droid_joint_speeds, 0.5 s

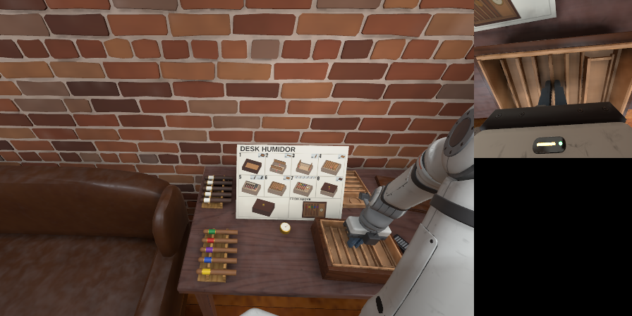R joints 16 23 129 5 29 -33, 442 -103 55, -1 5 -100, 22 -97 -5, 6. Torso joints 445. Base. Camera 6 175 707, 74 22 -64, 29 -96 0

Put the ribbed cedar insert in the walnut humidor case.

[-0.04, 0.07, 0.04, -0.13, -0.16, 0.16, 1.00, 0.000, 0.000, 0.000, 0.000]
